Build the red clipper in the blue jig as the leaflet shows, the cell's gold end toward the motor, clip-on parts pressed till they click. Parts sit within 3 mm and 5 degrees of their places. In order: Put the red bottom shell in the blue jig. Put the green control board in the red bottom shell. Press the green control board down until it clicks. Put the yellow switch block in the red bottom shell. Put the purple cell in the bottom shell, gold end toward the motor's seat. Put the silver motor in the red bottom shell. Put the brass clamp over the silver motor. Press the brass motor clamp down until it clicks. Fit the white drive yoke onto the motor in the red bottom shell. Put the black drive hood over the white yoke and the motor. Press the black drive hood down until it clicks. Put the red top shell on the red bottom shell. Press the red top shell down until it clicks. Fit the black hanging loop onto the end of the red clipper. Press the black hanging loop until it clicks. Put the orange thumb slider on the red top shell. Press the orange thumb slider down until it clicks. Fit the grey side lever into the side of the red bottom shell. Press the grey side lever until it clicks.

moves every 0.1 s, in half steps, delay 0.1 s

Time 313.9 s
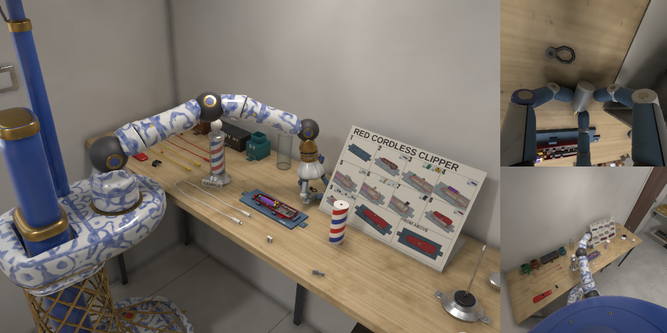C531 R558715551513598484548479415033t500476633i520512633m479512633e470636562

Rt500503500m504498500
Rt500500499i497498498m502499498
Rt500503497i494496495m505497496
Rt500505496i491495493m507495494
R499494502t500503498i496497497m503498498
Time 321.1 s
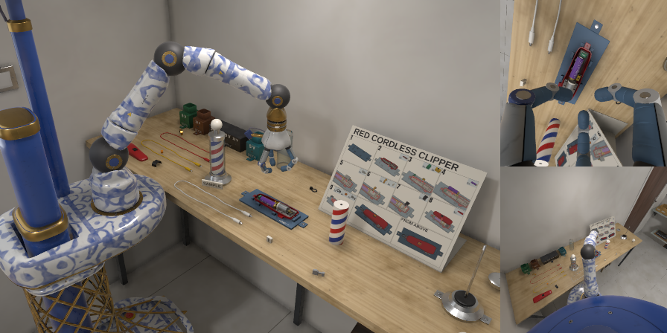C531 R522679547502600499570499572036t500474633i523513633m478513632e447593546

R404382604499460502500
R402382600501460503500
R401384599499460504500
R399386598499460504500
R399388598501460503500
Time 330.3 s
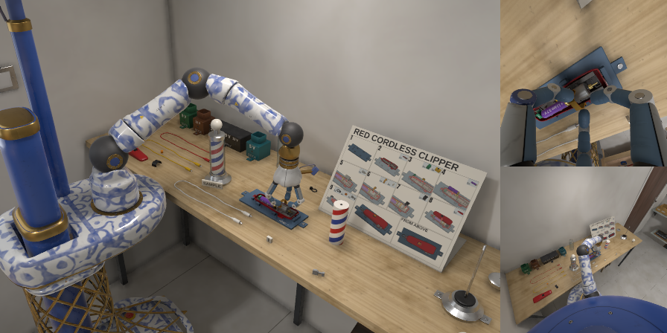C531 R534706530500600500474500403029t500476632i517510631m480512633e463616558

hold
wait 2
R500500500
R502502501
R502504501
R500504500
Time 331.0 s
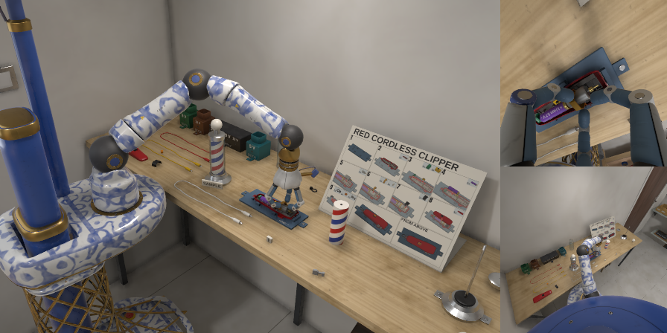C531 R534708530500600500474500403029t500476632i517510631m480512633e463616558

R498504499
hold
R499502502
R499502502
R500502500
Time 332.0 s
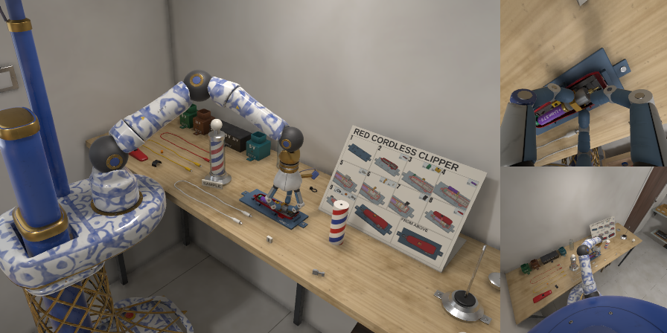C531 R534709530500600500474500403029t500476632i517510631m480513633e464617558

hold
hold
hold
R500496500
R500494500
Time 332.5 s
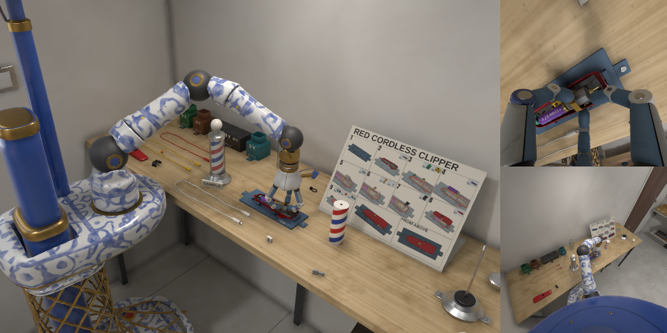C531 R534709530500600500474500403029t500476632i517510631m480513633e464617558

hold
R500498500
hold
hold
R499498502496498499500
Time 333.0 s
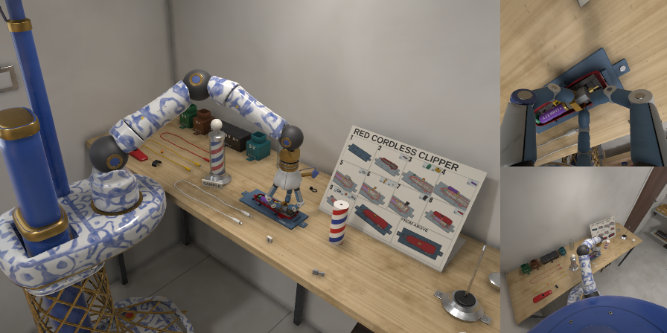C531 R534708530500600500474500403029t500476632i517510631m480512633e463617558

R501498503488494499500
R501500503487494501500
R500504500
R500504500
R499502502498500499500
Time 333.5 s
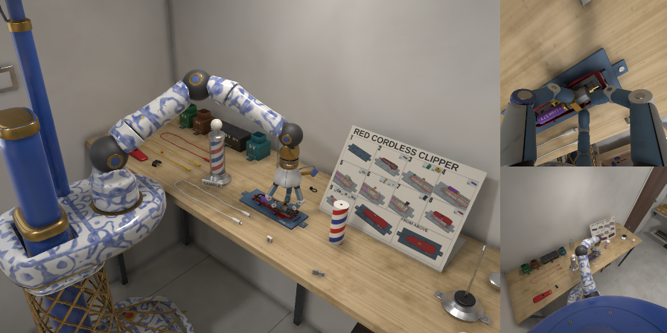C531 R534708530500600493477493403029t500476632i517510631m480512633e463618561

hold
R499502502
R501504498
R502504497
R499498502
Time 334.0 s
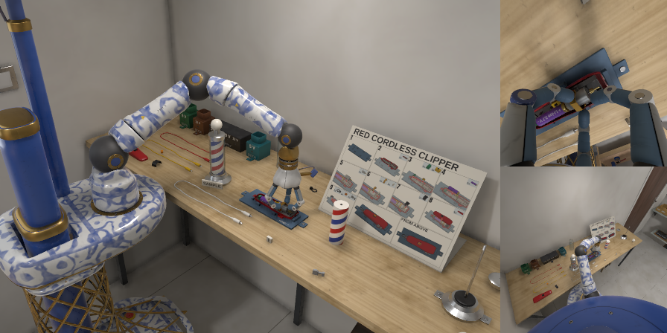C531 R534709530500600492477493403029t500476632i517510631m480513633e462618561

hold
hold
hold
hold
hold
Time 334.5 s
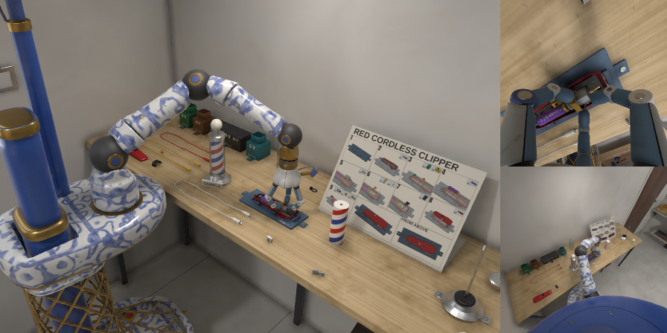C531 R534709530500600492477493403029t500476632i517510631m480512633e462618561

R500498500
R500494500
hold
hold
hold
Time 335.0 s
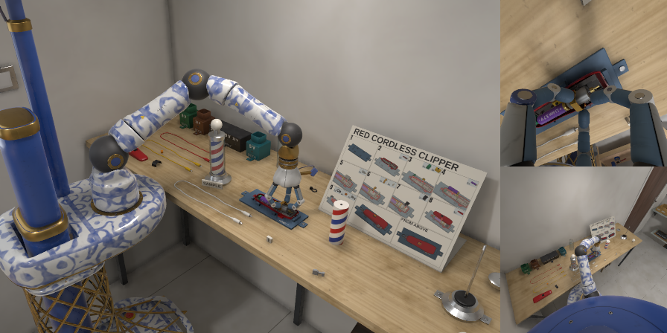C531 R534708530500600492477493403029t500476632i517510631m480512633e462617561

R501500498500498500500
R501500498497496501500
R501500498497496501500
R500502500
R498502499500498500500
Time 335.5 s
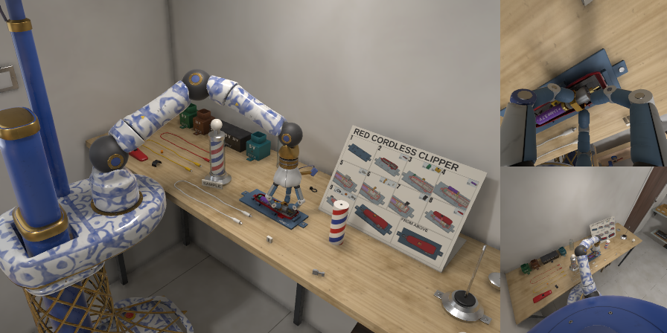C531 R534708530500600491479491403029t500476632i517510631m480512633e462618561

hold
R499500502
R499502502
R500504500
R502504497
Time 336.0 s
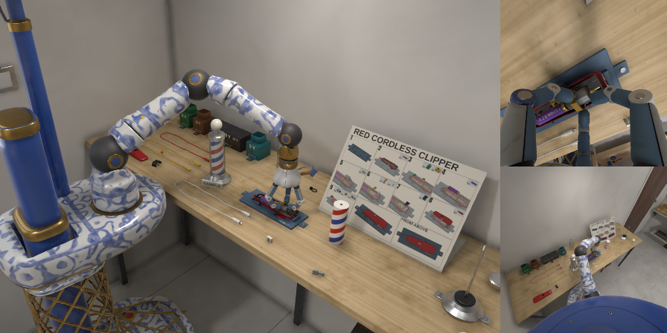C531 R534709530500600491480491402029t500476632i517510631m480512633e462618562

hold
R501500498
hold
hold
Rt500501500m502498499
Rt500501500m501500500
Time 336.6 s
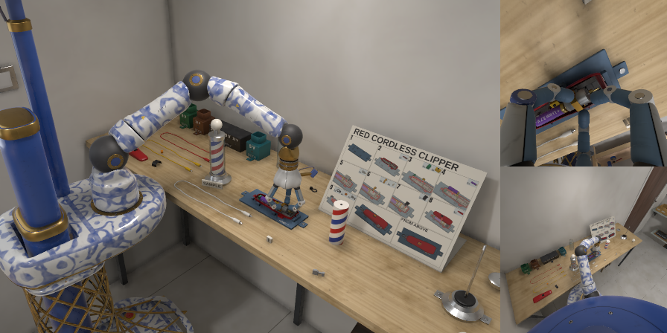C531 R534709530500600491480491402029t500476632i517510631m479512633e463618561

Rt500499500i501501500m499501500
Rt500498500i502501500m498501500
Rt500497500i503501500m497501500
Rt500498500i504502501
Rm499500500
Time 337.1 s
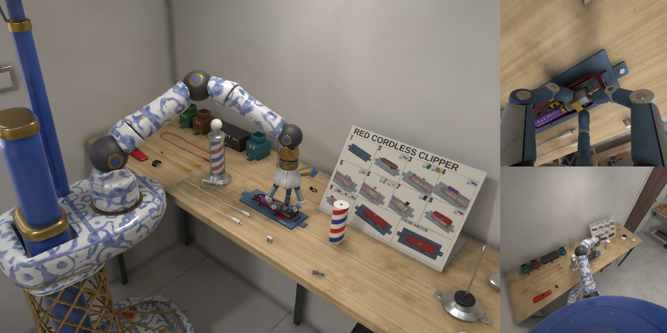C531 R534709530500600491480491402033t500474632i518511631m478513633e463618561

Ri503502501
R500492500i502501501
R500482500t500501500
R498480496
R494486491504500501500
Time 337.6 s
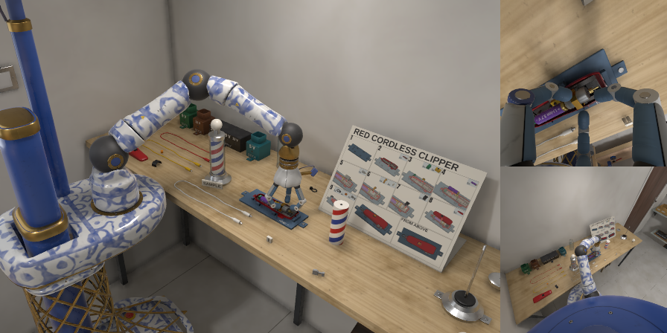C531 R534707530500600491480491402037t500473632i522513632m477513633e462617561

R490494486509500501500
R486498481512500501500
R485500483512500501500
R491504489507500500500
R496508495
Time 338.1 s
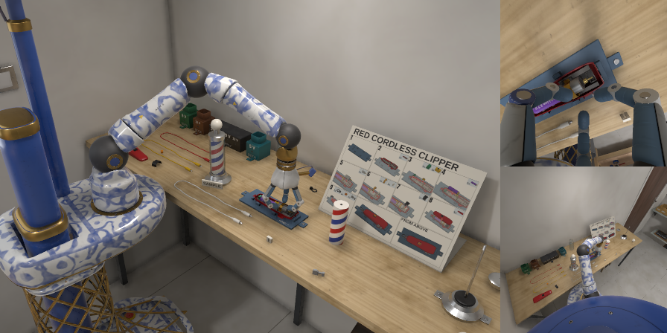C531 R531706526500600499480498402036t500474632i522513632m477513633e462613557

R498510499
R500510500
R500512500
R499514502t500499501
R499516502
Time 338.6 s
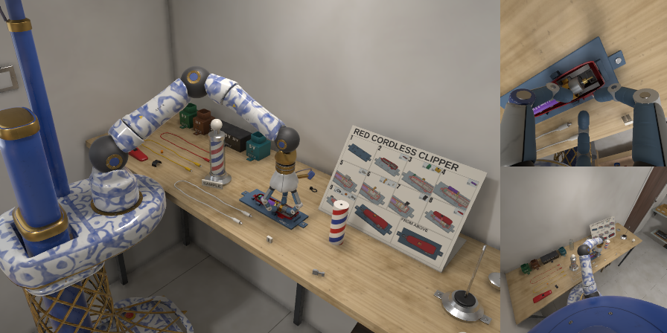C531 R531708526500600500480500402036t500475631i522513632m477513633e463614556

R500518500t500498503
R500520500t500497504
R500522500499500502500t500497506
R499520497t500496507
hold
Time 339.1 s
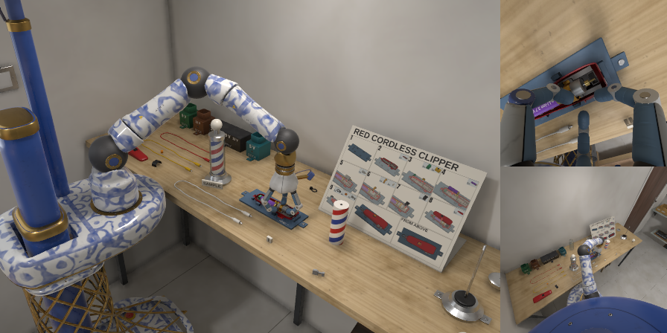C531 R531709527501600501480501402035t500476628i522513632m477513633e463614556

R499520497t500494508
Rt500494509
R499514497t500499506i497499501m504498500
R499502497t500500505
R497490493496498502500t500501503
R494476484495494504500t500498502i499499499m502499499
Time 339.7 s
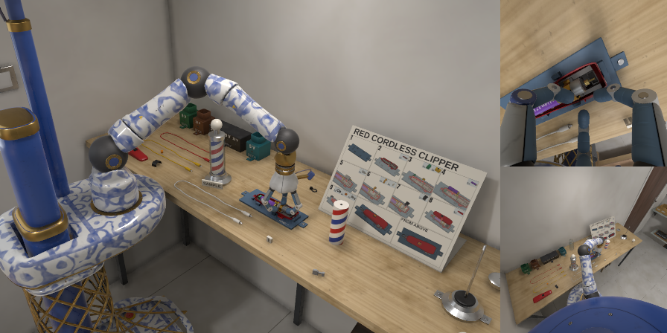C531 R531708526500600501480502402032t500476631i520512633m479512633e463614555

R486472461494484505500t500501499i496497498m504497498
R475482434492470509500t500502499i496497498
R466496409489458512500t500502500i501500500m499500500
R460500395489450517500e513498467
R463506402490454515500e515504471
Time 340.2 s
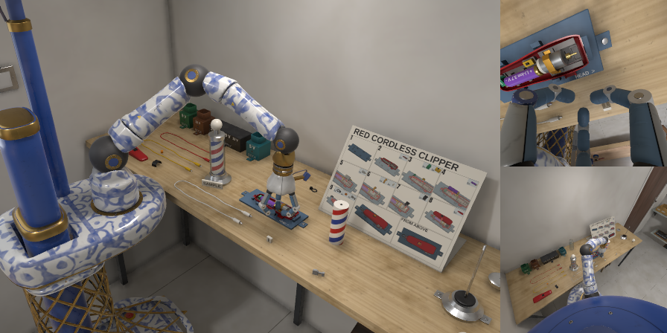C531 R526704512495600495502495400025t500478632i517509631m483509631e463610550

R471516422493464514500i501501501m499501501
R481522450496476509500
R490522476497488505500
R496516492
R500508500
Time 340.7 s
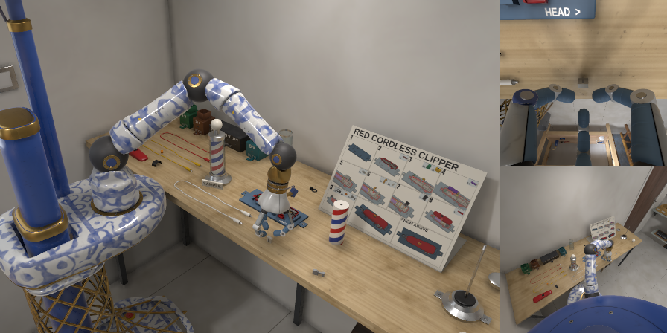C531 R519708494487598486531491405029t500478632i520511633m481511633e466612544

hold
hold
R499510502
R501520503
R501524503
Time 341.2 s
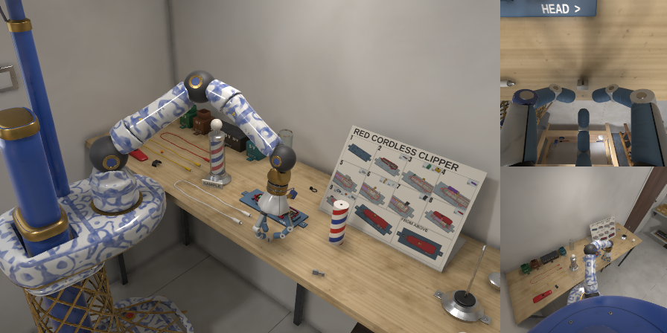C531 R519710494487598486531490405029t500478632i520511633m481511633e467613545

R499522502
R500514500
R500504500
hold
hold
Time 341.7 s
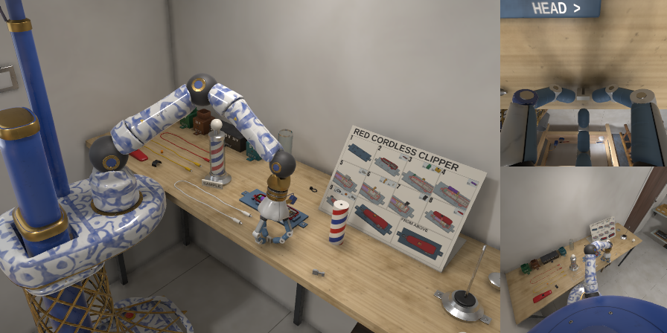C531 R519714495487598486531490405029t500478632i520511633m481511633e468615545

Rt500503500i497499500m503498500
Rt500505500i495498500m505497500
Ri495497500
Rt500504500i496497500m505497500
Rt500499500i499499499m501499499
Rt500501498i497497497m503498497
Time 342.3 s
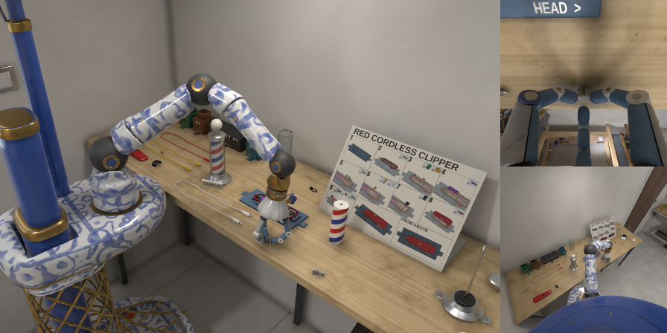C531 R519714495487598486531490405019t500482633i515510633m486508633e468615545

R500498500
R500488500t500503499i497497498m503499499
R502474501500498500500
R504452505503492499500
R509438511504482501500
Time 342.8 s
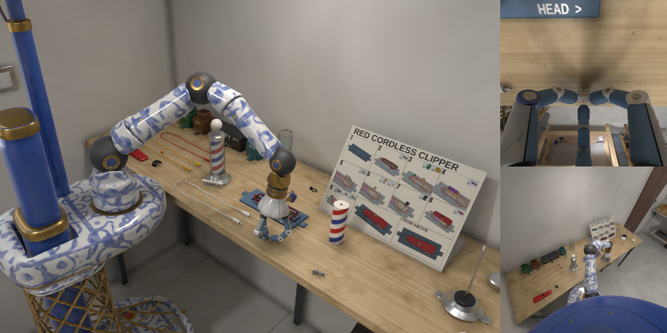C531 R519712495487598486532491406016t500482632i515510632m489506631e467614545

R521450526508458503500
R534474543512434503500
R543490554516416501500
R547496559519406501500
R549498563517400500500
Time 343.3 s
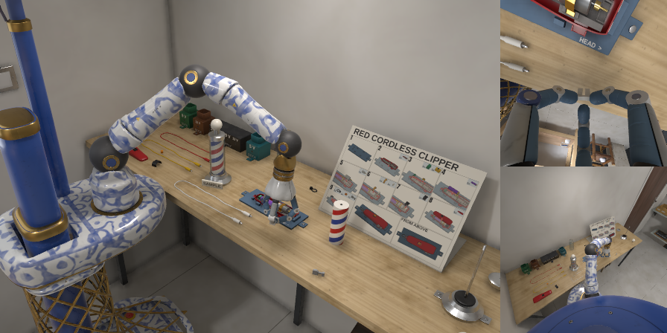C531 R525702504491599490571499429016t500482633i515510633m490506631e464608542

R551500564514400497500e508506488
R548500562513404495500e508508491
R544502557511412495500
R534510543508432496500
R522520527505456496500
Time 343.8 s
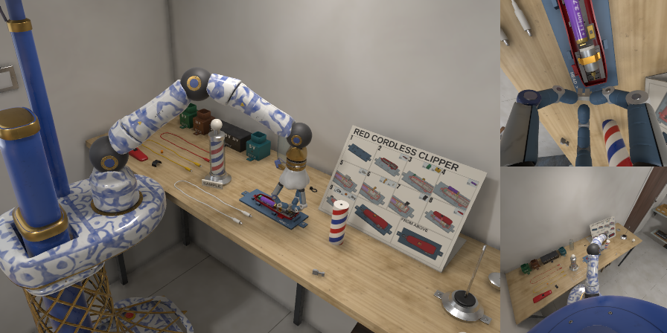C531 R538702520498600497599502511016t500482633i515510633m490506631e466609539

R511524512504478498500
R502524504t500503498i498495498
R500514500
hold
R500500500
